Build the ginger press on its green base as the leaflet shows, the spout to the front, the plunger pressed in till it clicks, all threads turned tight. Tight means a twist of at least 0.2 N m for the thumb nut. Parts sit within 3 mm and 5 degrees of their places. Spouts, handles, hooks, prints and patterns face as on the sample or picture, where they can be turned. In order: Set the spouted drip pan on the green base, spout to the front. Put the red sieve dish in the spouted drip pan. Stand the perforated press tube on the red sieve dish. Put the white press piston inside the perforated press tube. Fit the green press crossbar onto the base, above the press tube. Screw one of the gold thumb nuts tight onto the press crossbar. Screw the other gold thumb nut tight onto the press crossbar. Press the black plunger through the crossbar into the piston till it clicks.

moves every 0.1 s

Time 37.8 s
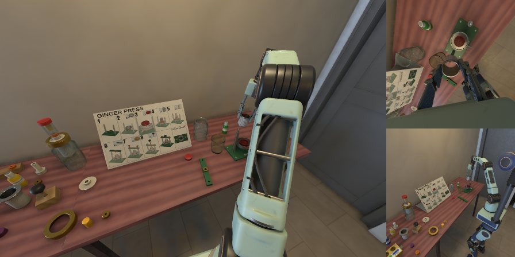C537 R571596408487599506589514456048e548527323

R522519509
R519525508
R516530507
R513534506
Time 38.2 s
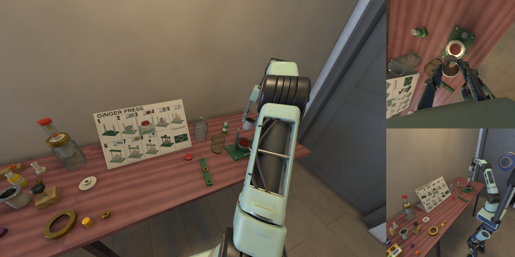C537 R581607412487599506589514456048e553534328

R509540504
R507543502
R505540501
R503534501
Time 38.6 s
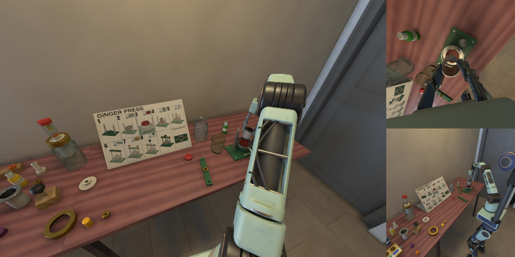C537 R584625413487599506589514456048e555539331

R501523501e506505501
R500514500e505503500
R500506499e501501500
hold
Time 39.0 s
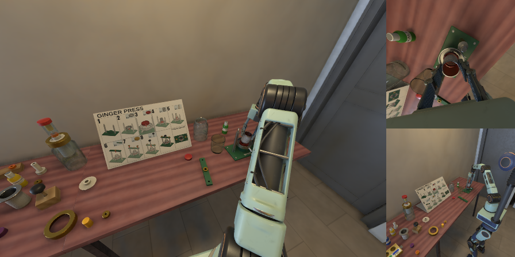C537 R584632413488599506589514456048e557540332

R500499500
hold
hold
hold
R500501500
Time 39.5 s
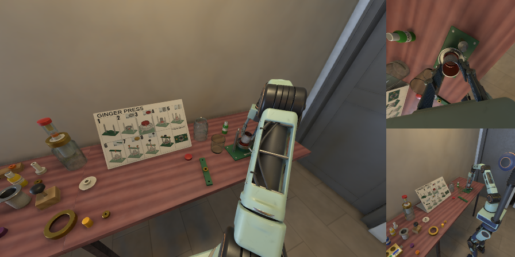C537 R584632413488599506589514456048e557540332

R499503501
R499505501
R499505501
R500504500
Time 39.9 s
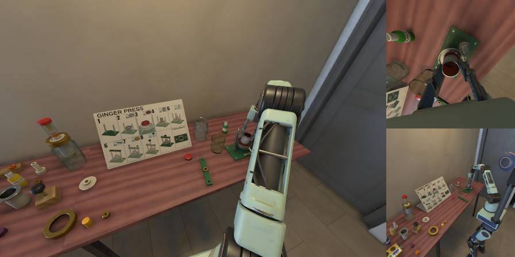C537 R584634413488599506589514456048e557541332

R501503500
R502503499
R502503499
R500502500
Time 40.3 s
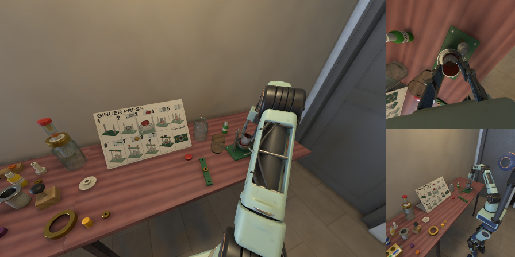C537 R584635413488599506589514456048e557541332

R498502501499500497500
R496502502497500494500
R495502502496500492500
R496502502496500492500
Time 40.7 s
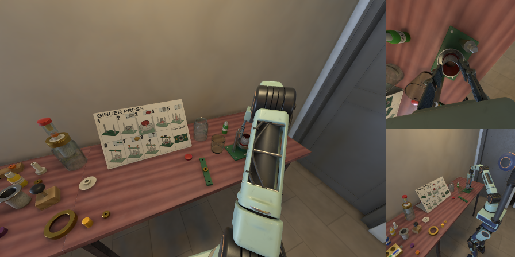C537 R583636414496600502590504456048e553542334

R497503501497500494500
R499503501
R500502500
hold
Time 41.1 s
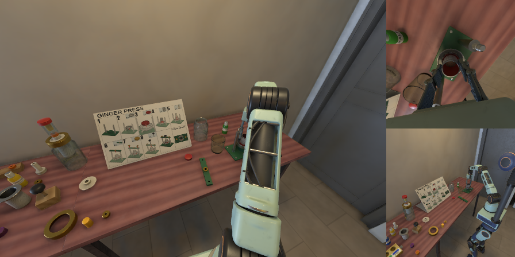C537 R582637414500600500590500456048e551543336

hold
hold
R500502500500500500513
R500501500
hold
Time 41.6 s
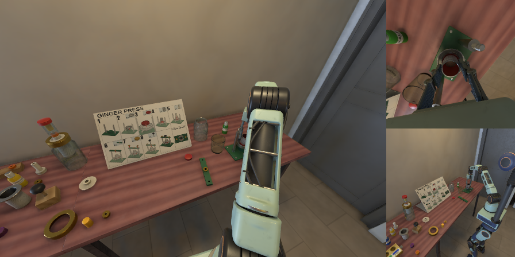C537 R582637414500600500590500456049e551543336

hold
hold
hold
R500493500
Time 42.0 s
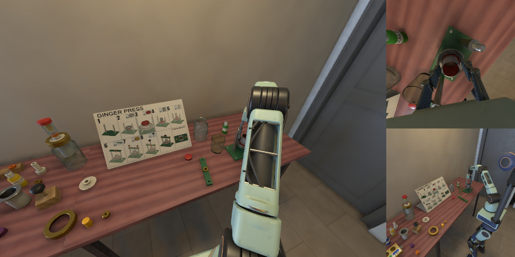C537 R582637414500600500590500456061e551543336

R500484500
R500471500
R500460500
R500453500
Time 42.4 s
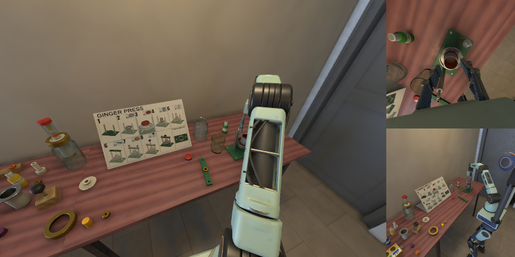C537 R582623414500600500590500456061e550540334

R500451500
R500453500
R500457500
R500468500
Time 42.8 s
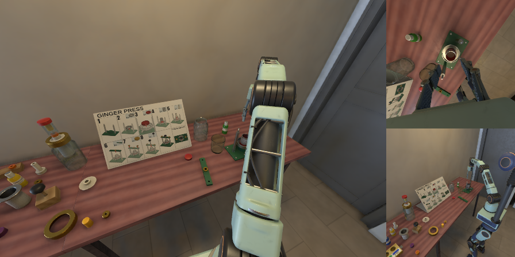C537 R582603414500600501590500456061e550538332

R500480500
R500491500
hold
hold
hold
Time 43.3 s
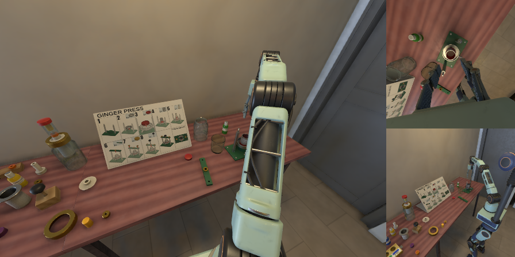C537 R582600414500600500590500456061e550538333

hold
B500501500
B500503500
B499506500
B499508500
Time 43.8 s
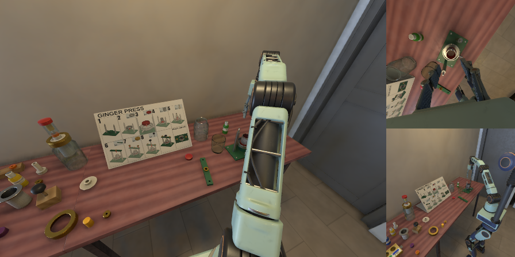C537 R582600414500600500590500456061e550538332

B499510500
B499512500
B499514500
B499516500
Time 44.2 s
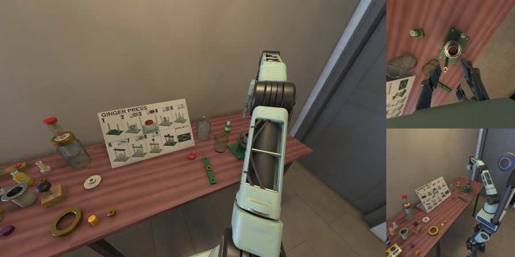C537 R582600414500600500590500456061e550538333

B499518500
B499520500
R500500500 B498522500
B498524500
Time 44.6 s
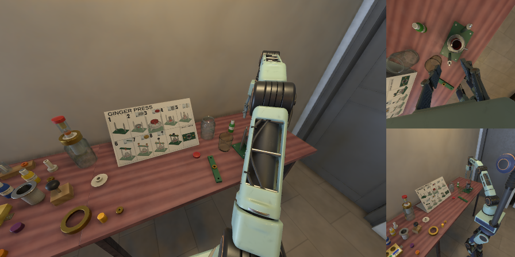C537 R582600414500600500590500456061e549538332

B498525500
B498527500
B498529500
B498531500
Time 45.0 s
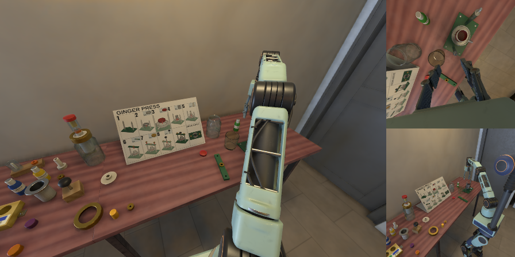C537 R582600414500600500590500456061e550538333

B497532500
B497532500
B497534500
B498536500
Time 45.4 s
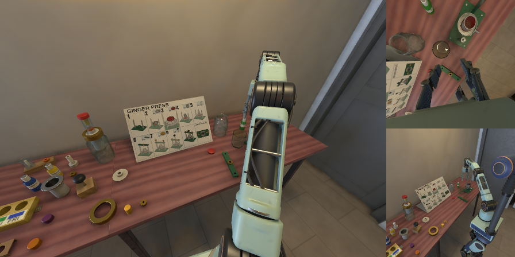C537 R582600414500600500590500456061e550538333

B497537499
B497538499
B497538500
B497538500
